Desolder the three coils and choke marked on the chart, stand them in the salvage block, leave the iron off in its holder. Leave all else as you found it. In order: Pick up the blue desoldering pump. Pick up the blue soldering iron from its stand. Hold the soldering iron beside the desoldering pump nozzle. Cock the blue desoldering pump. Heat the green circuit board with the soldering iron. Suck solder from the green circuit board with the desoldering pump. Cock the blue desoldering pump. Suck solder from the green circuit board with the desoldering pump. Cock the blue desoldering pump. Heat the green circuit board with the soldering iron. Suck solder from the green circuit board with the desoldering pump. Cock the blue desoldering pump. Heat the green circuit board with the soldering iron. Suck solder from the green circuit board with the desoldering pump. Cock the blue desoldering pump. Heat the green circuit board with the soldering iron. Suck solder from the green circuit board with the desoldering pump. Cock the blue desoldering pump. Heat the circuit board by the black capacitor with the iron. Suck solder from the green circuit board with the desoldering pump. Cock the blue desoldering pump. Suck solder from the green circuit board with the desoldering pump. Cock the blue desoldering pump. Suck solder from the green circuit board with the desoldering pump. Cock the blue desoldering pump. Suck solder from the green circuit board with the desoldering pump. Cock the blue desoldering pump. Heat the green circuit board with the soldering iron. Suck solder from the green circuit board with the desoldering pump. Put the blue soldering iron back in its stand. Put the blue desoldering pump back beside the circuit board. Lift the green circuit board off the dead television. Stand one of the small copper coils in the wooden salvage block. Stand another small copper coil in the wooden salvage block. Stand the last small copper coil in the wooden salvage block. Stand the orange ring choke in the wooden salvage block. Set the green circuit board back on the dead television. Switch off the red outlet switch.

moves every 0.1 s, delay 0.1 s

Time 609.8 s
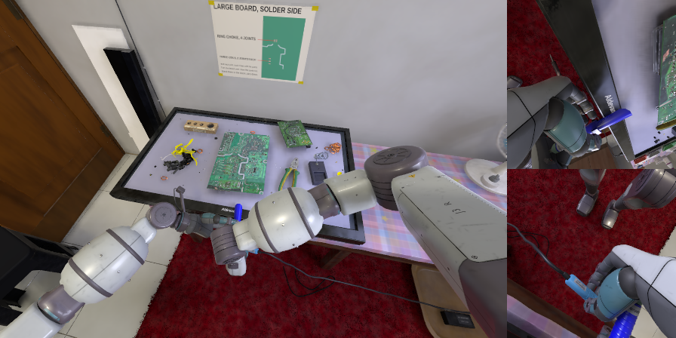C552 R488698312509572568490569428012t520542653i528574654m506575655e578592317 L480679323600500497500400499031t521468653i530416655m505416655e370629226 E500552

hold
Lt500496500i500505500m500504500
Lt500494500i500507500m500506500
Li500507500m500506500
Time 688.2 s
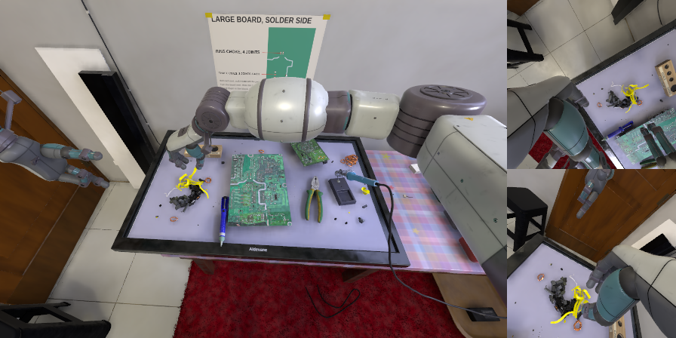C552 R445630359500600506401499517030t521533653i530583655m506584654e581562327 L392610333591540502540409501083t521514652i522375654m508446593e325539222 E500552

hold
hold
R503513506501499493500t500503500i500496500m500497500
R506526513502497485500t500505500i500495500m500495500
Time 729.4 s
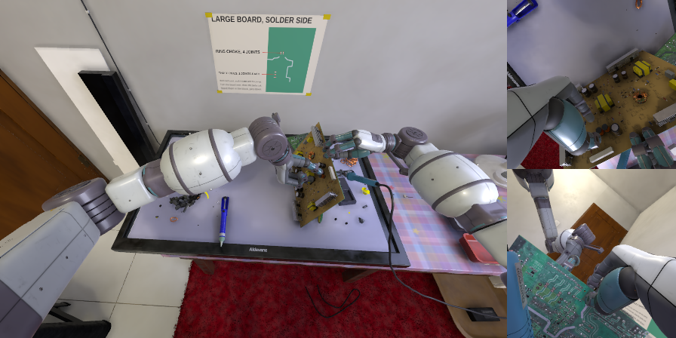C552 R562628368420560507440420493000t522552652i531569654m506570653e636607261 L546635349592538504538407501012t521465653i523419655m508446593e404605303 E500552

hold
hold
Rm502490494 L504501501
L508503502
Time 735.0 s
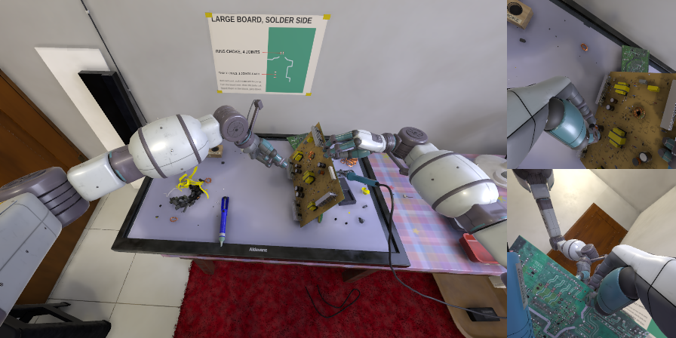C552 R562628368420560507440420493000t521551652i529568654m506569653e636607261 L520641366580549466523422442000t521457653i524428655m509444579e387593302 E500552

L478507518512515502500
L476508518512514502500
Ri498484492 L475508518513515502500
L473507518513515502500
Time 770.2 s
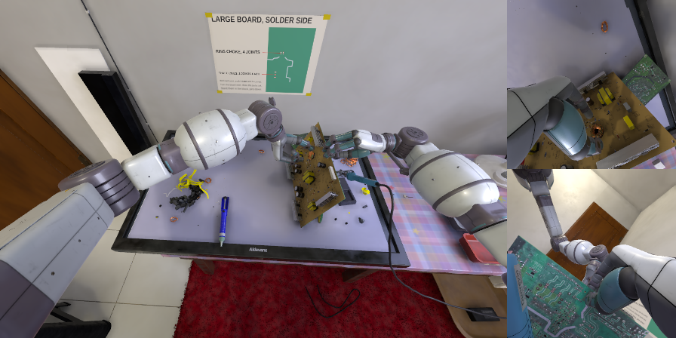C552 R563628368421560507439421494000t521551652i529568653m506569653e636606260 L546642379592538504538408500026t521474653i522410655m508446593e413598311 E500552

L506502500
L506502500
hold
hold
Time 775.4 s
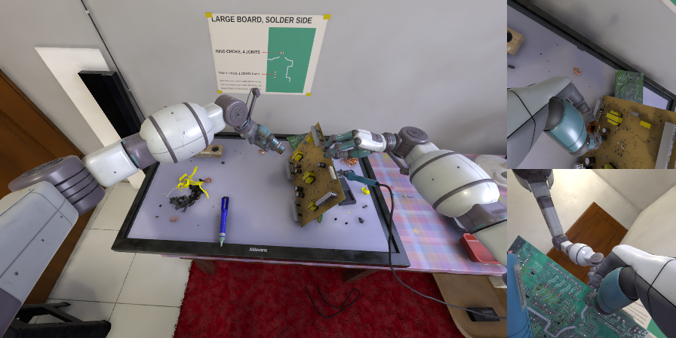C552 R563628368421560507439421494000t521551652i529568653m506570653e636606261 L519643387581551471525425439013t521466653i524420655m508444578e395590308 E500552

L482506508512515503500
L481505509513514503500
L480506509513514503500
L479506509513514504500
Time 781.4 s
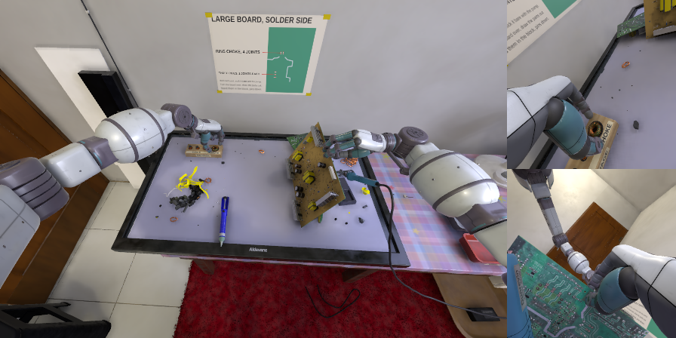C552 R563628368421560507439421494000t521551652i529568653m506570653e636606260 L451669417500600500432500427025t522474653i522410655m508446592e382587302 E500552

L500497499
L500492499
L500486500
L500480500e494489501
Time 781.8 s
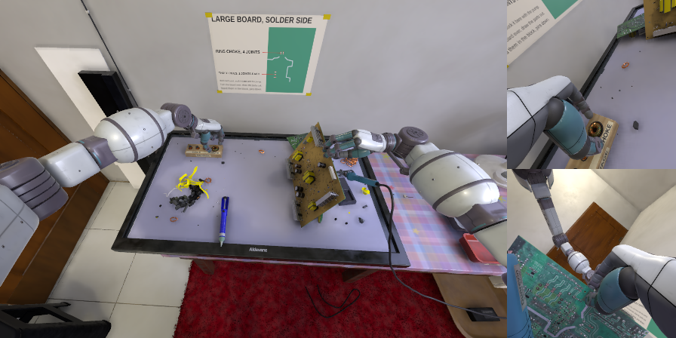C552 R563628368421560507439421494000t521551652i529568653m506570653e636606260 L451667416500600500432500427025t522474653i522410655m508446593e381586302 E500552

L500481500e494489501
hold
hold
hold
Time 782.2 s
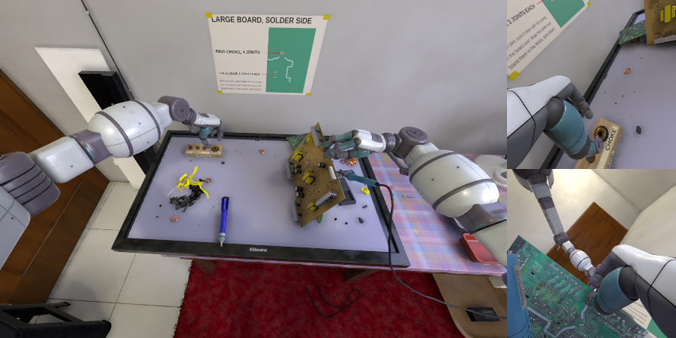C552 R563628368421560507439421494000t521551652i529568653m506570653e636606261 L452662416500600500432500427025t522474653i522410655m508446593e379583302 E500552

hold
R493495499500500497500 L494479500
R485492499500500493500 L488460499
R479489499501500490500 L482450495
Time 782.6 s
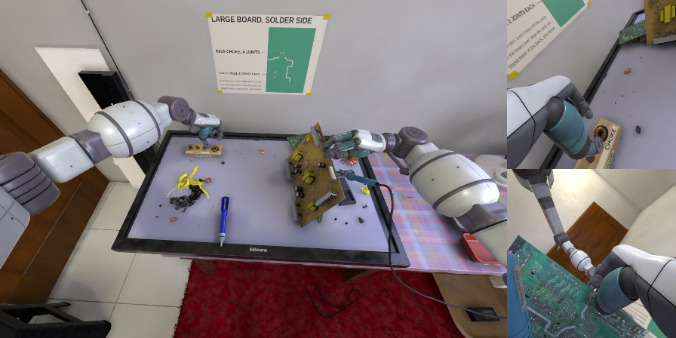C552 R561627367423563507437423494000t521551652i529568653m506570654e637605260 L450657416500600500432500427025t522474653i522410655m508446593e376580301 E500552

R478489499501500489500 L479460487e474479488
R477490499501500489500 L474469478
R476491499500500489500 L469477470
R474492499501500488500e504486511 L467483462
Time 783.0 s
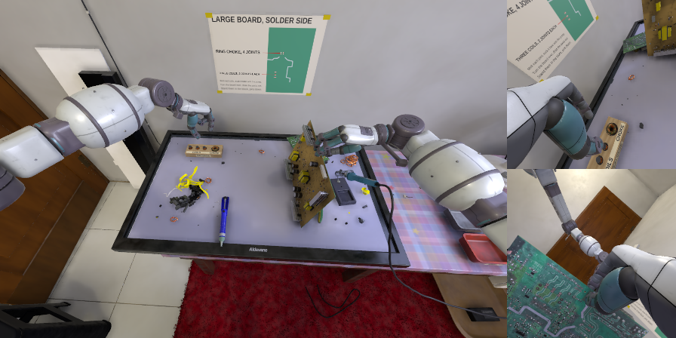C552 R552625367434575508425434494000t521551652i529568653m506570654e639601263 L441642410499600500432500427025t522474653i522410655m508446593e364573294 E500552

R472492499501499487500e503485514 L466484461
R470493499501500486500e500486516 L466484461
R469494499500500486500e498487518 L466485461
R468494499500500485500e495486521 L466484461
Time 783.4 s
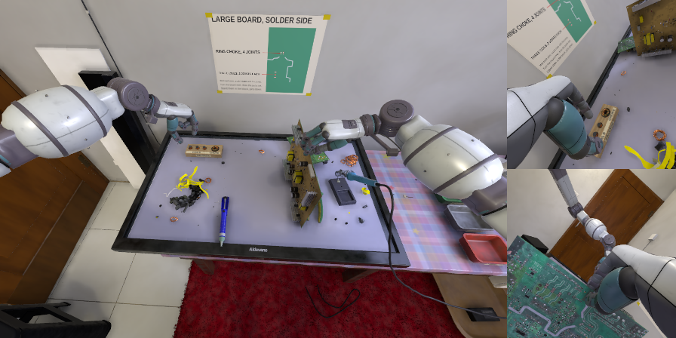C552 R542623367450586508413450493000t521551652i529568653m506570654e640595270 L428636395500600501432500427025t522474653i522410655m508446593e349568279 E500552

R467495499501500485500e492487525 L466486461
R465496499501500485500e489487527 L466485461
R465498499501500484500e486488529 L465485461
R465499499500500483500i500483492m500489494e482488532 L466484461
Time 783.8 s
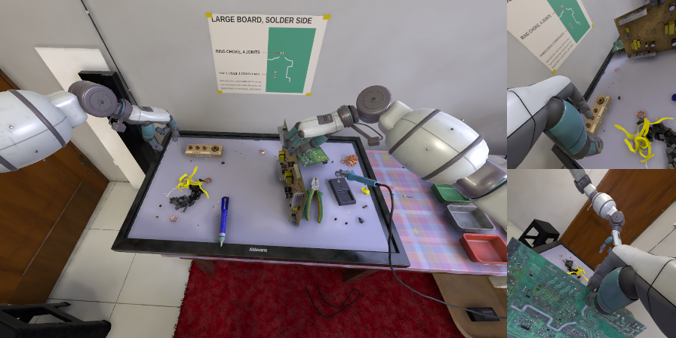C552 R529623367470595508405471493000t521551652i529568653m506570654e635589280 L414629379500600501432500427025t522474653i522410655m508446593e338560262 E500552

R463501498500500483500e478490533 L466485461
R463504498500500483500e474491534 L466485461
R463507499501499483500e470492534 L465484462
R464510498501499482500e466493535 L466484461
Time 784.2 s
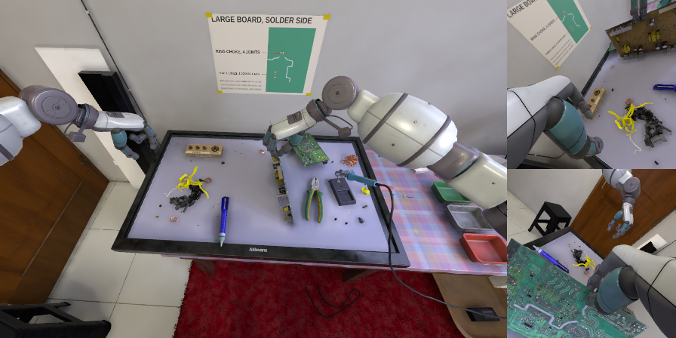C552 R515625367494599509400495493000t520551652i530567653m505569653e625586294 L401623364500600500432500427025t522474653i522410655m508446593e330552244 E500552

R465514499500500482500e463494534 L466485461
R467518499500500482500e460496532 L466486462
R468522500500500482500e458497530 L468486465
R470526500500500482500e457498527 L479491478
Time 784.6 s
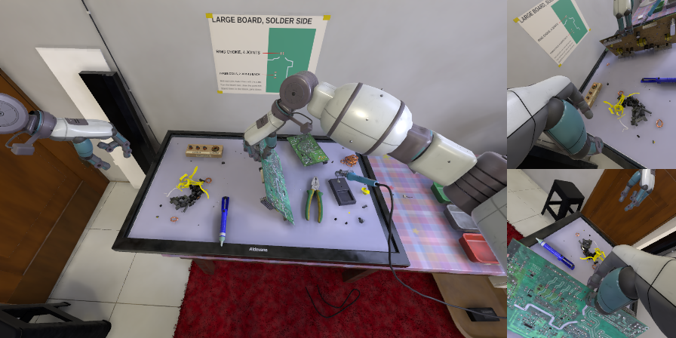C552 R502629367519598510402520493000t520552652i530568653m505569653e608583309 L387617349500600501432500427025t522474653i522410655m508446593e326541227 E500552

R472527500500500483500e455499525
R473526500500500483500e455499522
R474526499500500484500e454499520 L501501501
R476526498500499484500 L500499500500500500500
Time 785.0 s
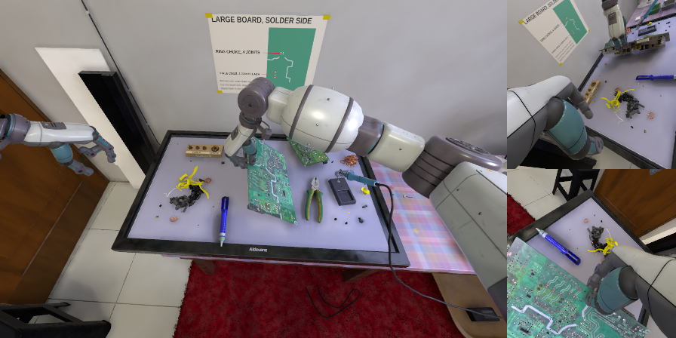C552 R492639366543590509410544493000t521552652i530568653m505569653e589582318 L384615344500600500432500427025t522474653i522410655m508446593e325539223 E500552

R478525498501499485500 L500499499
R480526499501499485500
R482526499501500486500
R484527499500500486500
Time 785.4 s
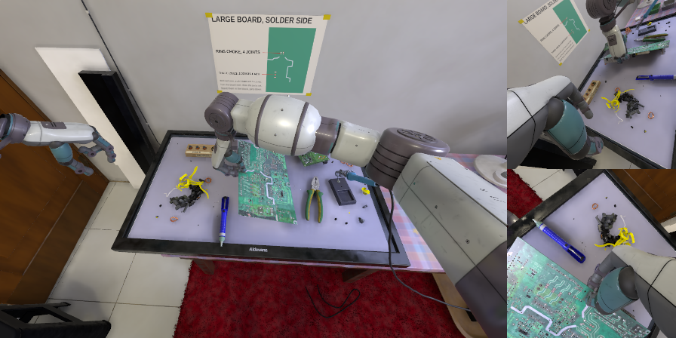C552 R485648366560579510421561493000t521552652i530569653m505569653e575583322 L384615344500600500432500427025t522474653i522410655m508446593e326539224 E500552

R486527499500500487500
R487526499500499487500
R489524499501499488500
R491523499501499489500
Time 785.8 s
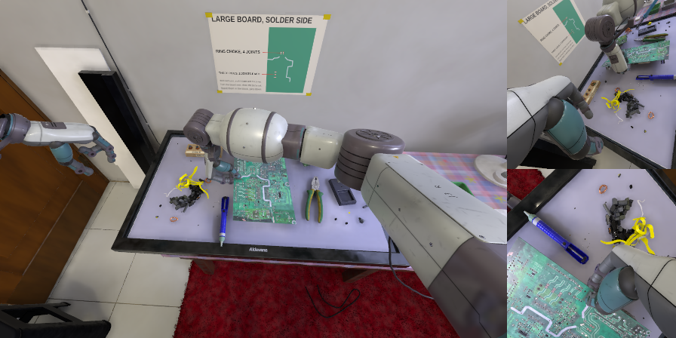C552 R480660366576564510437577493000t521552652i530569654m505569653e553585323 L384615344500600500432500427025t522474653i522410655m508446593e326539223 E500552

R492522499500500490500
R494522499500500490500e467503497
R495519499500499491500
R497511499
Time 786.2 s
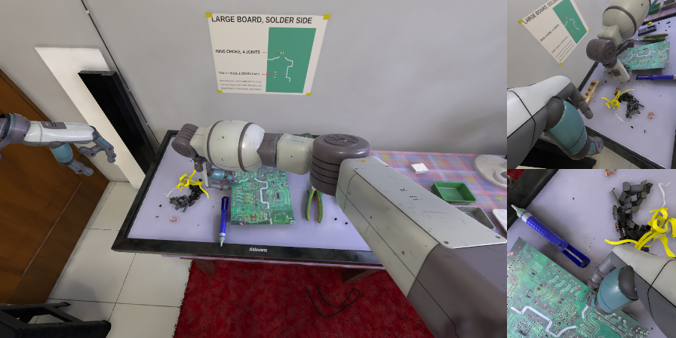C552 R477668366586550510450586494000t521552652i530569654m505569653e539587322 L384615344500600500432500427025t522474653i522410655m508446593e325539223 E500552

R498504499
R500503499500500501500
hold
hold
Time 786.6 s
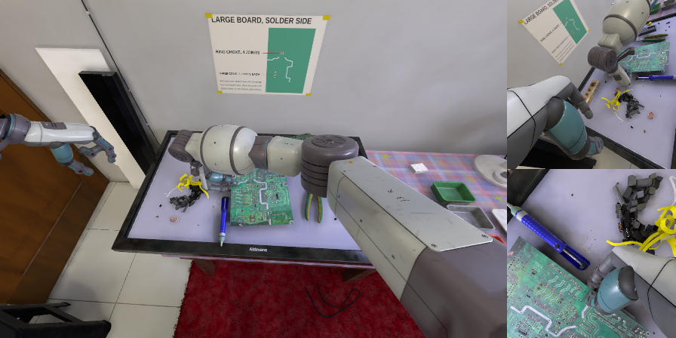C552 R477669366587549511452587494000t521552652i530569653m505569653e538587322 L383615344500600500432500427025t522474653i522410655m508446593e325539224 E500552

hold
hold
L499501501
hold
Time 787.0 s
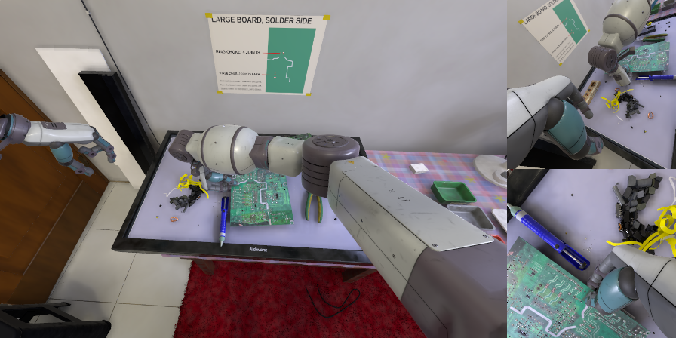C552 R477669366586549511451587494000t521552652i530569653m505569653e539587322 L383615344500600500432500427025t522474653i522410655m508446593e325539224 E500552

hold
hold
R500503500t501511496i500491496m501495497
Rt500499500i500499500m500499500
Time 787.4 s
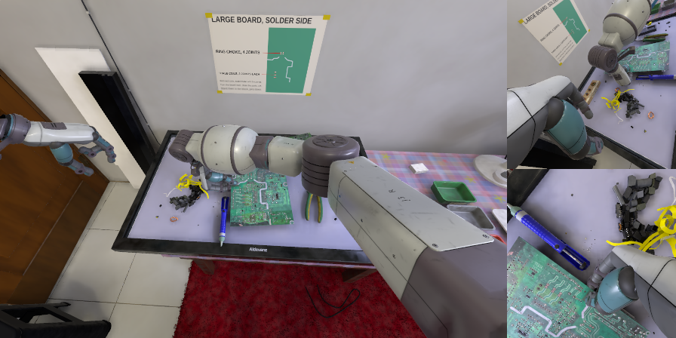C552 R477669366586549511451587494000t521551652i530569653m505569653e539587322 L383615345500600500432500427025t522474653i522410655m508446593e325539224 E500552

Ri500501500m500501500
hold
Rt500500499i500501499m500502499
Ri500501500
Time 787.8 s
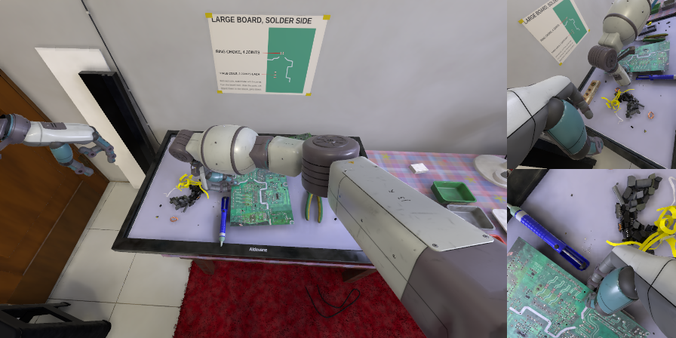C552 R477670366586549511451587494000t521549653i530571654m505569654e539588322 L383615345500600500432500427025t522474653i522410655m508446593e325539224 E500552

Rt500495500i500505500m500507499
Rt500489501i500510501m500512500
Rt501487501i500508501m501514500
Rt501493500i500503500m501515501
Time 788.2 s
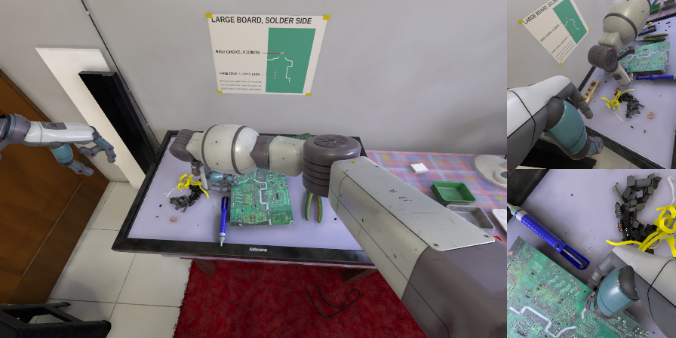C552 R477669366586550511450587494013t521541653i530578654m505571653e540587322 L383615345500600500432500427025t522474653i522410655m508446593e325539224 E500552

Rt500499500i500499500m501515501
Ri500498500m500514501
Rm500514502
Rm500515502
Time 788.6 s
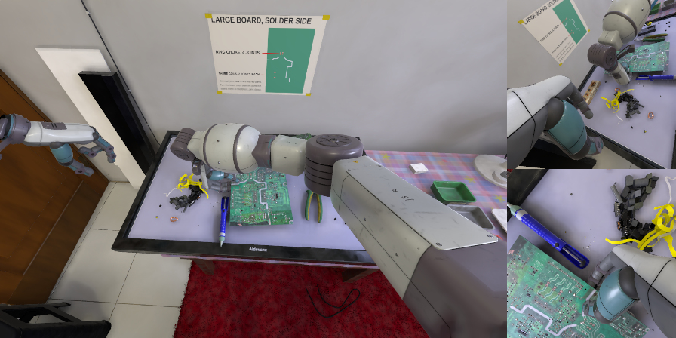C552 R477669367585551511449586495019t521538653i530578654m506575653e541587323 L383615345500600500432500427025t522474653i522410655m508446593e325539224 E500552

hold
Rm500516502
Rm500516503
R496507498
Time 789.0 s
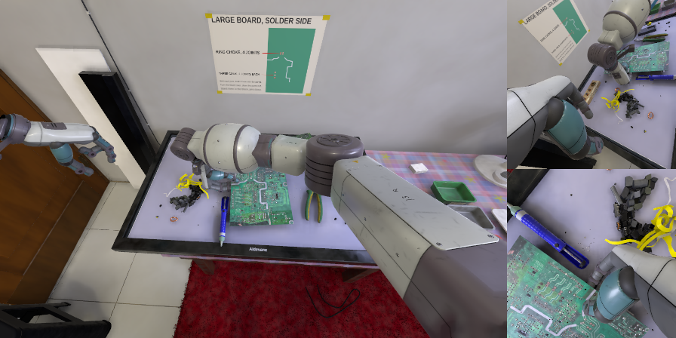C552 R477669367585551511449586495019t521538653i530578654m506577653e541587323 L383615345500600500432500427025t522474653i522410655m508446593e325540224 E500552

R490508498m500516503
R483507497m499516503
R479504497m499517503
R480499498
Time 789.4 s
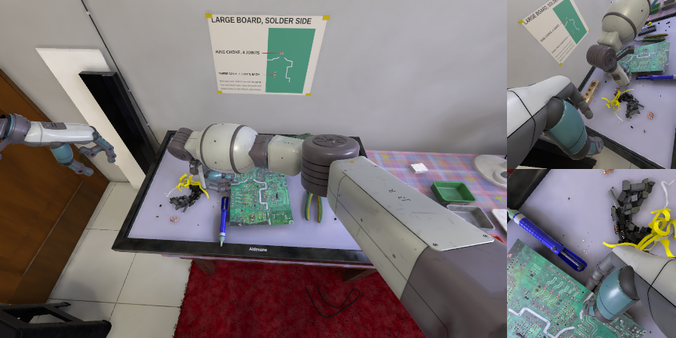C552 R473668366585551511449586495019t521538653i530578654m506577654e535587322 L383615345500600500432500427025t522474653i522410655m508446593e325540224 E500552

R487489499
R494481500m499514503
R499484500m500507502
R501492500m500490499
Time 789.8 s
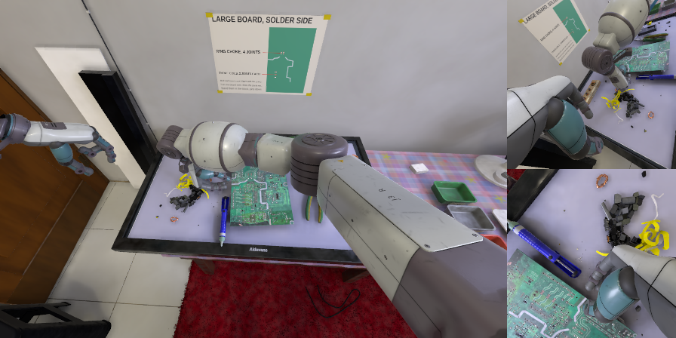C552 R469664366586549511451587494027t521538653i530578654m505593656e533585322 L383615344500600500432500427025t522474653i522410655m508446593e326539223 E500552

Rm501486498
Rm500488498
Rm500494499
R500488500
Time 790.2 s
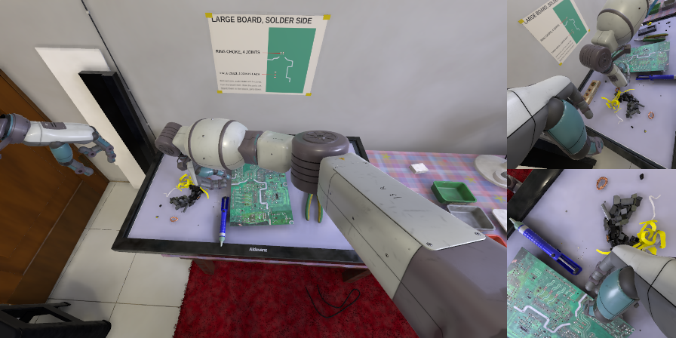C552 R469662366587549511452587494021t521538653i530578654m506581655e533585322 L383615344500600500432500427025t522474653i522410655m508446593e325539223 E500552

R500466500
R499447501e509474512
R499441500e508470513
R507443503499499501500e516464514
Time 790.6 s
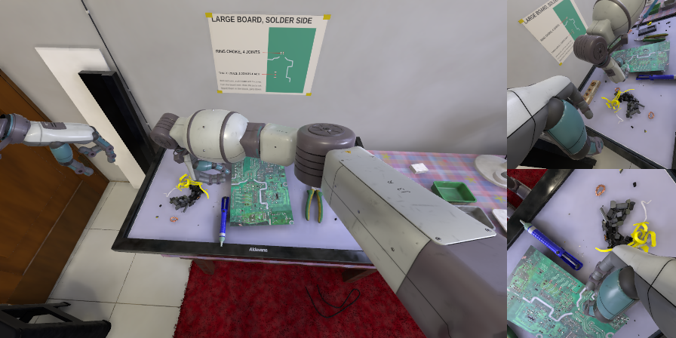C552 R469648366586549512451587494020t521538653i530578654m506578655e536576326 L383615344500600500432500427025t522474653i522410655m508446593e325539223 E500552

R522449508497496504500e533461515
R535453512496493506500e548463513
R541456513496492507500e552460511
R542457512496492507500e553462506
